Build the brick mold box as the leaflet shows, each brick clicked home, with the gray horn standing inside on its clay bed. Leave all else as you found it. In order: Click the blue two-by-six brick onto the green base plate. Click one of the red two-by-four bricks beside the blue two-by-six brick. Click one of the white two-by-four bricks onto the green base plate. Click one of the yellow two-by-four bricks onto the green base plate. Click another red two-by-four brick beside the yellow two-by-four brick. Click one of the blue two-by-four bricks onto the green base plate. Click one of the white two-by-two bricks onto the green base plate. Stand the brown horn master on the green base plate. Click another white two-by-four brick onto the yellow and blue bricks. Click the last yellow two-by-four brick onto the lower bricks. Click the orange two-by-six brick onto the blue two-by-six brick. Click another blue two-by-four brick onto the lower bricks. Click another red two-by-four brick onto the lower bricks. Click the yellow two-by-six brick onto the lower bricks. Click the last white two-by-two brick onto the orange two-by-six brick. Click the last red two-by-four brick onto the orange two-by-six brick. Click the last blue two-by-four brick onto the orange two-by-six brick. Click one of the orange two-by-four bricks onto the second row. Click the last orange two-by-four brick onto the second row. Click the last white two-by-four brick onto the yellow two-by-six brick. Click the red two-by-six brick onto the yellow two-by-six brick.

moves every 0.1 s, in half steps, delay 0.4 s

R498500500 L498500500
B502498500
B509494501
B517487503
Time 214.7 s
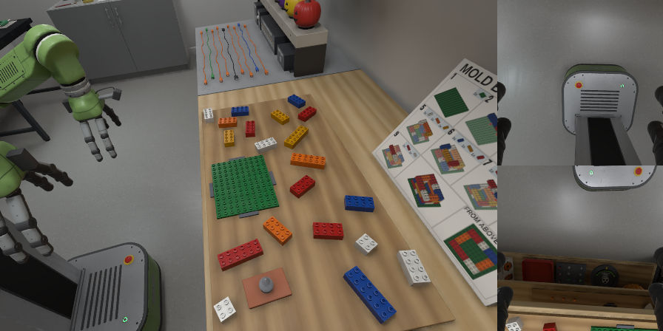C546 R403588313500600500473500596126t518426647i518574647m482574647r482426647e334553293 L389610392500600500527500404126t518574647i518426647m482426647r482574647e315567390

L505500497 B526480505
B534474506
B541469506
R507502496 B546465507
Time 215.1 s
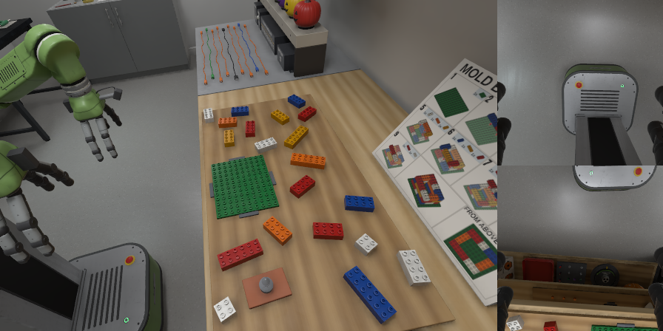C546 R404587313500600500473500596126t518426647i518574647m482574647r482426647e336553292 L390610391500600500527500404126t518574647i518426647m482426647r482574647e316567389

B551462508
B554460509
B555460509
B554460509
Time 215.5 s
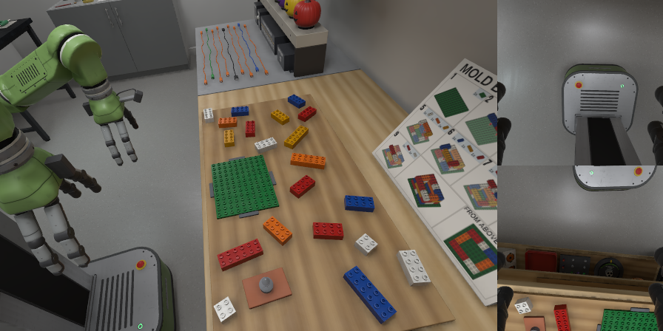C546 R420588308500600500472500596126t518426647i518574647m482574647r482426647e352553286 L405610386500600500528500404126t518574647i518426647m482426647r482574647e331567383

B553460509
B550462508
B545466507
B539471506
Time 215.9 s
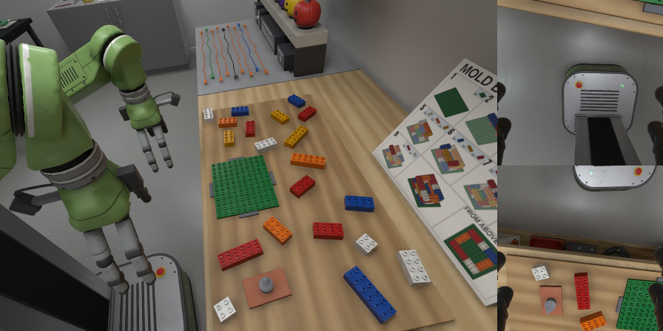C546 R451588300500600500469500595126t518426647i518574647m482574647r482426647e379553277 L433610378500600500531500405126t518574647i518426647m482426647r482574647e356567374

B533475505
B525481504
B516487503
B508494502
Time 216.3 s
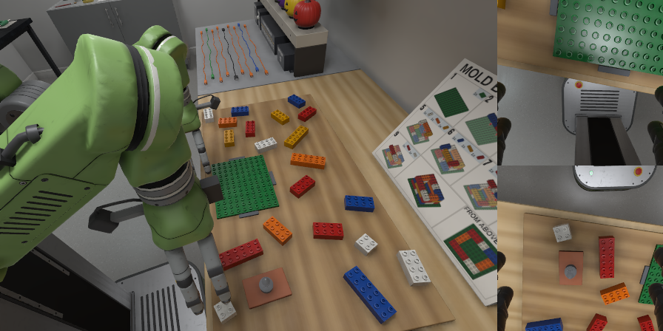C546 R474588294500600500467500594126t518426647i518574647m482574647r482426647e406553270 L455610372500600500533500406126t518574647i518426647m482426647r482574647e380567365

hold
hold
hold
hold
